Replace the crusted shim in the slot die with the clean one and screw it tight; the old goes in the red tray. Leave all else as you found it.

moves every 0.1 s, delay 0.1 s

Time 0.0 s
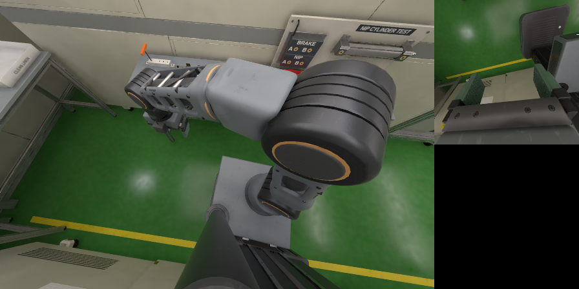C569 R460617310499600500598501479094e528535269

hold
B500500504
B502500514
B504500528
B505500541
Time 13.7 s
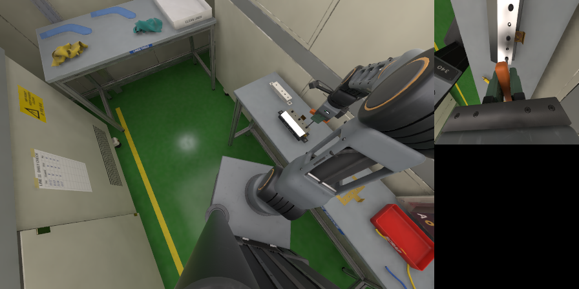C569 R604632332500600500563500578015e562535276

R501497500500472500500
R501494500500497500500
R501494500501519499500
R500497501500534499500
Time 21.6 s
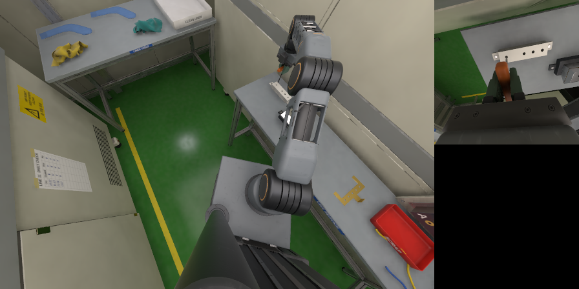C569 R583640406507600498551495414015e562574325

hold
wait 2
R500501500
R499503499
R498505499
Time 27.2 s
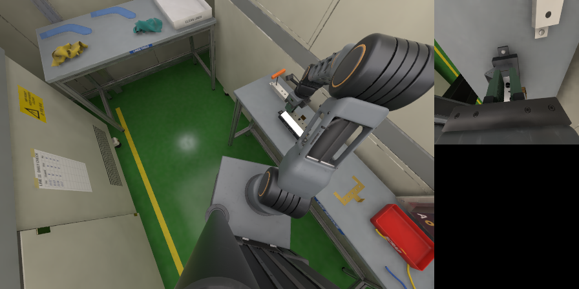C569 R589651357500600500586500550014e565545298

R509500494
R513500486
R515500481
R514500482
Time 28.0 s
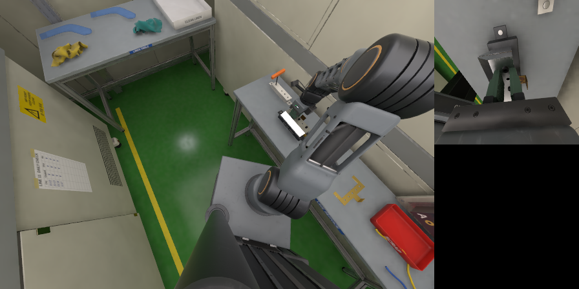C569 R593651349500600500586500550015e566543294

R487501519
R487500519
R496500514
R505500508
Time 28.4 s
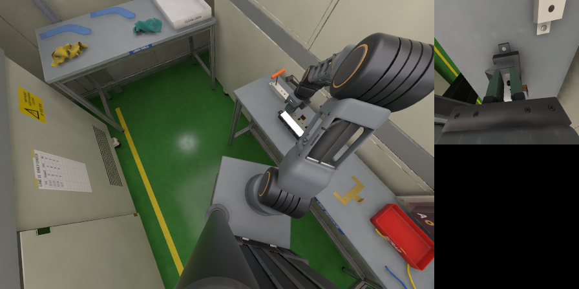C569 R589651356500600500586500550014e564545297

R511500496
R513500486
R515500481
R514500481
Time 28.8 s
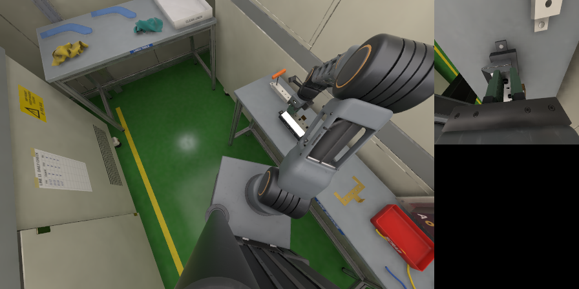C569 R593651354499600500587501550016e566545297

R506500486
R496500493
R490500503
R487500514
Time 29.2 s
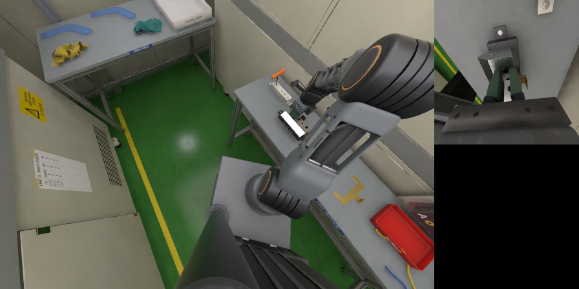C569 R593651349500600500586500550015e566543294

R486501519
R488500519
R496500514
R505500508
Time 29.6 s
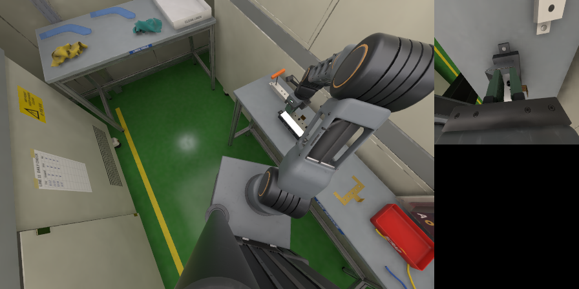C569 R589651356500600500586500550014e565545297

R511501497
R513500486
R515500481
R514500481
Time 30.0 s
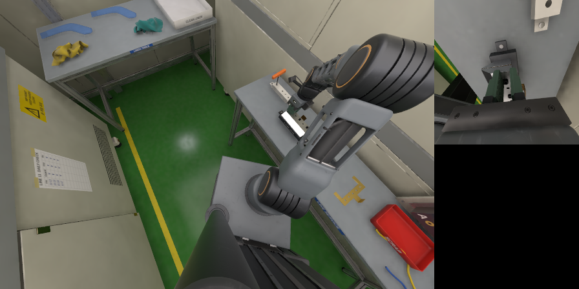C569 R593651354499600500587501550016e566545297

R506500486
R496500492
R490500503
R487500514
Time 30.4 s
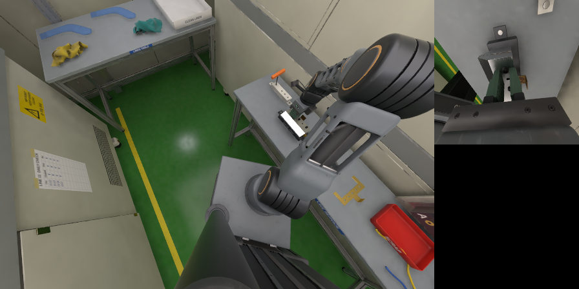C569 R593651349500600500586500550015e566543294

R486501519
R487501519
R496500514
R505500508
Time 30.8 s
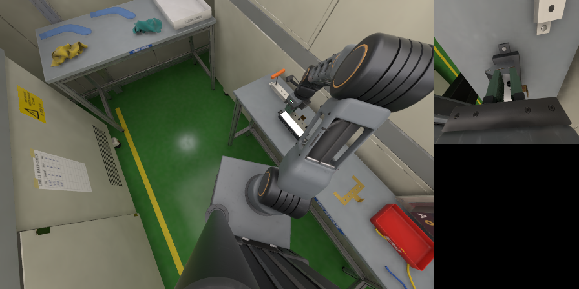C569 R589651356500600500586500550014e564545297

R511500497
R513500486
R515500482
R515500482
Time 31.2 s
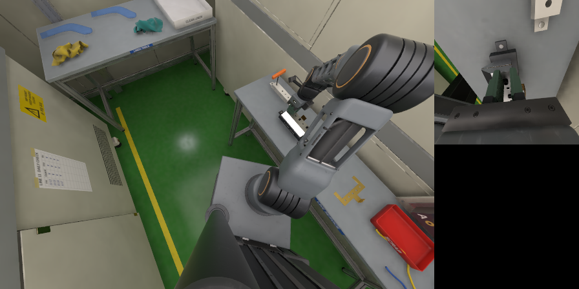C569 R593651354499600500587501550016e566545297

R511500489
R507500496
hold
R503500502
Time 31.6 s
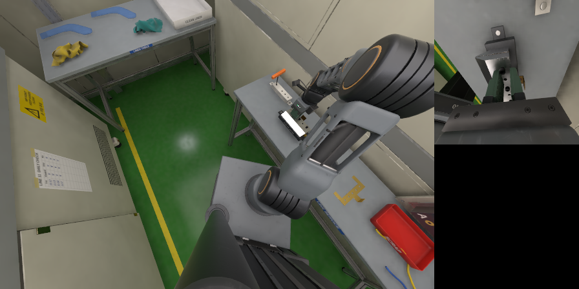C569 R595651349499600500586501551016e567544294

hold
hold
R503500496
R503500491
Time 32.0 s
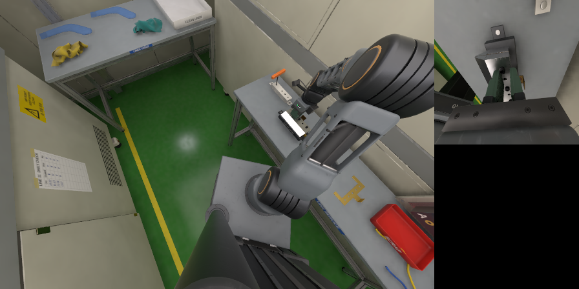C569 R595651349499600500586501551015e567544294

R504500493
R505500498
R509500494
R513500486
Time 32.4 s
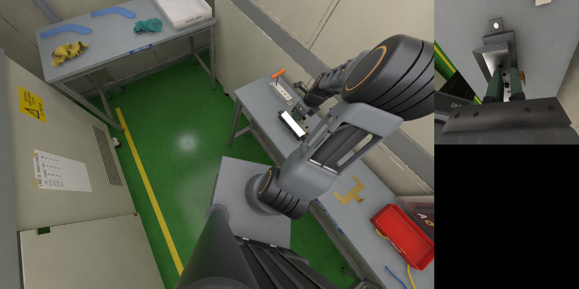C569 R597651346499600500587501550016e568543293

R515500482
R513500482
R505500487
R495500493
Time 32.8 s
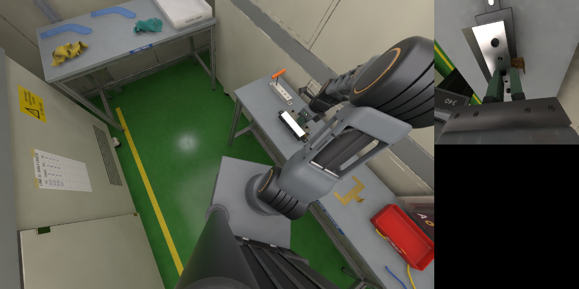C569 R601651339499600500586500550015e569541289

R489500503
R488500514
R486501518
R487500518
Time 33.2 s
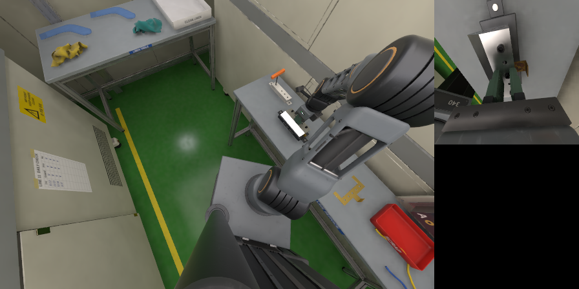C569 R597651342500600500587499550015e567541289

R496500514
R505500507
R511500497
R513501486
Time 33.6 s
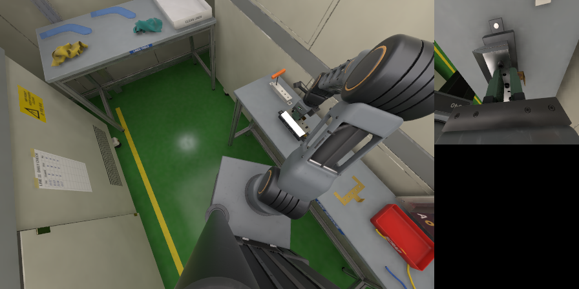C569 R597651346500600500587500550016e567543293

R515500482
R514500482
R505500485
R496500492
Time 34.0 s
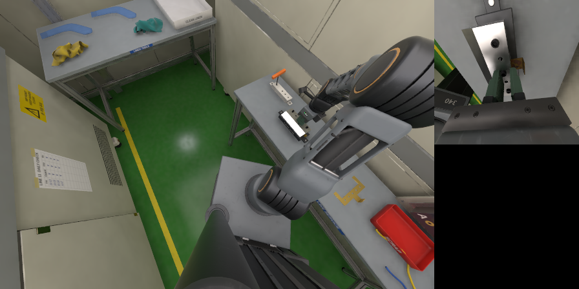C569 R601651339499600500586501550015e569541289

R490500503
R488500514
R486501519
R487500519
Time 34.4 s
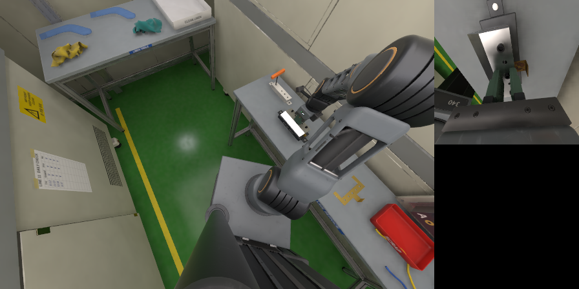C569 R597651342500600500587500550015e567541289

R496500514
R505500508
R511500497
R513501486
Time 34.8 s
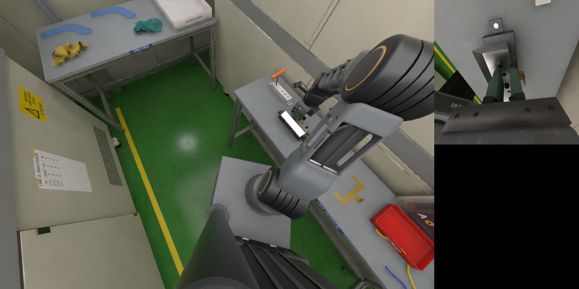C569 R597651346500600500587500550016e567543293

R515500481
R514500481
R505500486
R496500493
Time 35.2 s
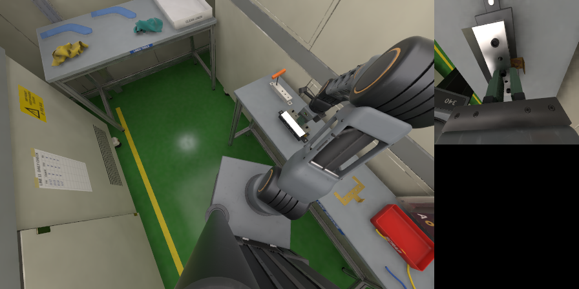C569 R601651339499600500586500550015e569541289

R490500503
R487500514
R486501519
R488500518
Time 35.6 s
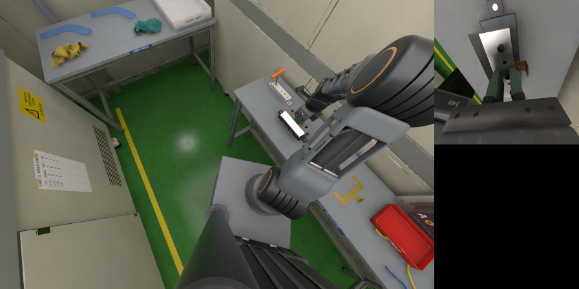C569 R597651342500600500587500550015e567541289

R496500514
R505501508
R511500497
R513500486
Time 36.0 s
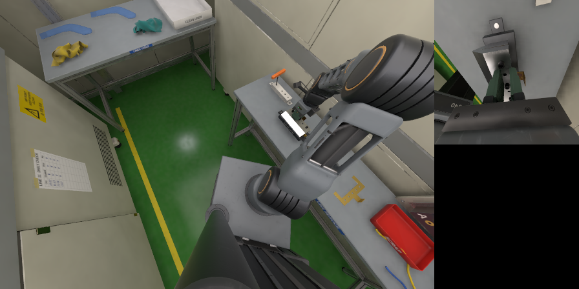C569 R597651346500600500586500550016e567543293

R515500482
R514500482
R510500489
hold
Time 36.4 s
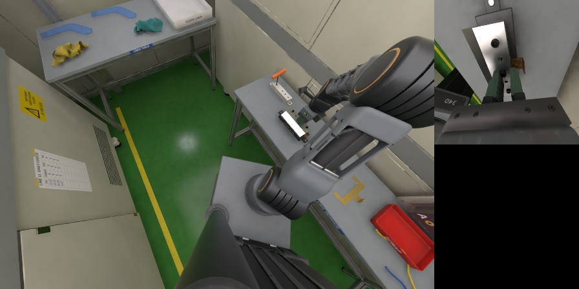C569 R601651339499600500586501550015e569541289

hold
hold
hold
hold
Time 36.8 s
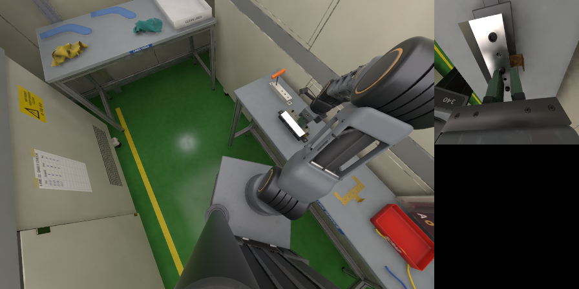C569 R602651339499600500586501551015e569541289

R502500496
R503500491
R504500493
R505500498
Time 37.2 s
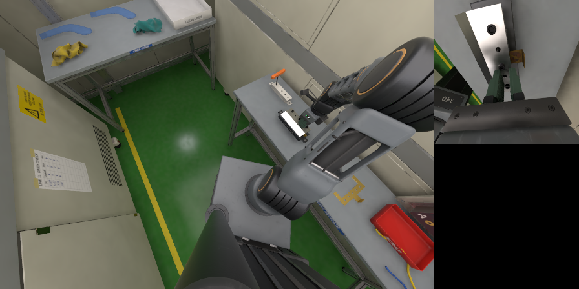C569 R602651336500600500586500551014e569541288

R508500494
R512500486
R515500482
R513500482
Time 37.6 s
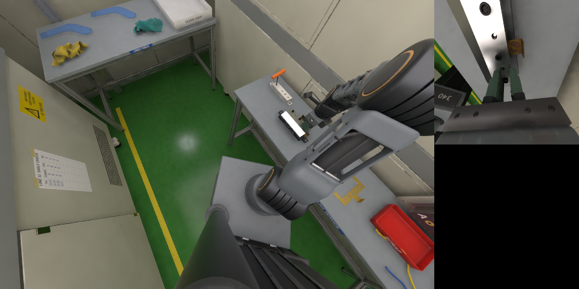C569 R605651332499600500587501550016e570540286

R505500486
R495500493
R489500504
R488500514
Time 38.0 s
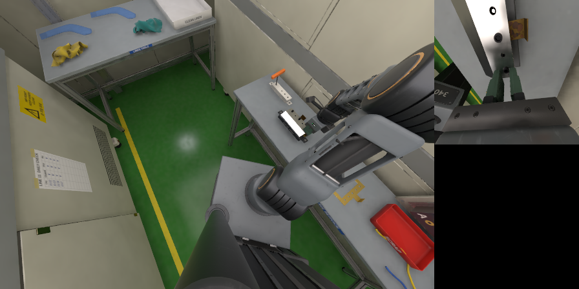C569 R606651328500600501587499550016e569539283

R486501517
R487501517
R496500514
R505500508
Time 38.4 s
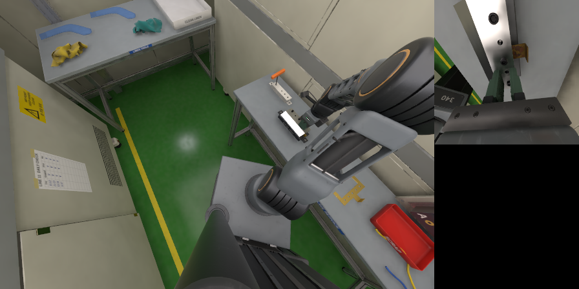C569 R601651335501600500586499550015e568540286

R511500497
R512500486
R515500481
R513500481
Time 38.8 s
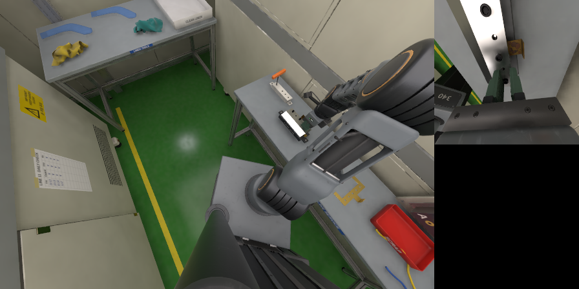C569 R605651332499600500587501550015e570540286

R505500486
R495500493
R489500504
R488500514
